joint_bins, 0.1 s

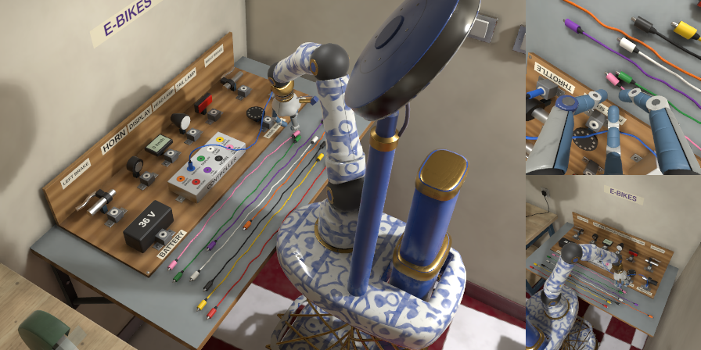R joints 39 22 6 112 -25 40 -102, 408 -296 69, 0 -27 -96, 3 96 -27, 20, tips 0 -19 147, 15 9 147, -16 9 146. Torso joints 505. Base. Camera -337 1016 1387, 38 -58 -72, -84 -54 -1

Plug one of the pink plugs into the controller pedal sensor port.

127 132 125 128 127 126 135 37 128 128 128 128 128 128 128 128 128 128 128 128 128
